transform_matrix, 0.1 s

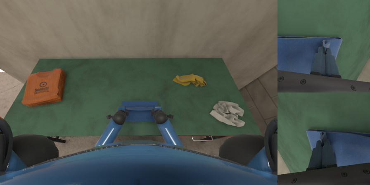R 421 -133 867, 59 0 -81, -81 0 -59, 5. L 420 117 867, 59 0 -81, 81 1 59, 5. Base. Head 0 60. Camera 97 0 1699, 50 0 -87, 0 -100 0
right matrix: 0.003 -0.807 0.591 0.421 -1.000 -0.003 0.000 -0.133 0.002 -0.591 -0.807 0.867; gripper: 0.005
left matrix: -0.008 0.805 0.593 0.420 1.000 0.007 0.003 0.117 -0.002 0.593 -0.805 0.867; gripper: 0.005
base: 0.000 0.000 0.000
head: -0.001 1.051

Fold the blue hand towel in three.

right matrix: 0.011 -0.792 0.611 0.411 -1.000 -0.011 0.005 -0.133 0.003 -0.611 -0.792 0.858; gripper: 0.000
left matrix: -0.008 0.789 0.614 0.410 1.000 0.008 0.003 0.117 -0.003 0.614 -0.789 0.858; gripper: 0.004
